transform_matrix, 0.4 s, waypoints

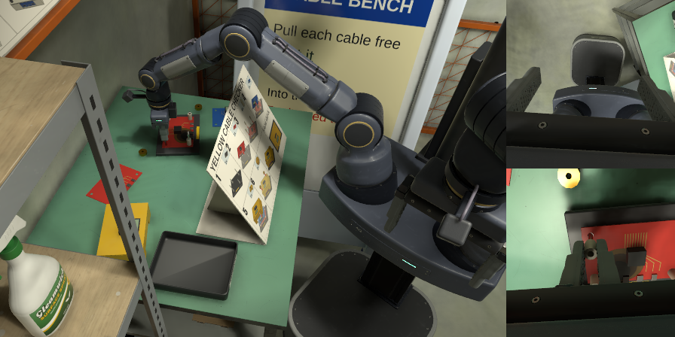R 260 -716 67, 0 0 -100, -70 -72 0, 13. L 437 91 510, 0 0 -100, 0 -100 0, 110. Base. Camera 828 98 987, -52 -42 -74, -66 75 4
right matrix: 0.715 -0.699 -0.003 0.260 -0.699 -0.715 -0.001 -0.716 -0.001 0.003 -1.000 0.067; gripper: 0.013
left matrix: 1.000 0.000 -0.002 0.437 0.000 -1.000 0.001 0.091 -0.002 -0.001 -1.000 0.510; gripper: 0.110
base: 0.000 0.000 0.000

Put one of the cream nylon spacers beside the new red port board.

right matrix: 0.715 -0.699 -0.004 0.325 -0.699 -0.715 0.000 -0.684 -0.003 0.003 -1.000 0.087; gripper: 0.000
left matrix: 1.000 0.000 -0.002 0.437 0.000 -1.000 0.003 0.091 -0.002 -0.003 -1.000 0.510
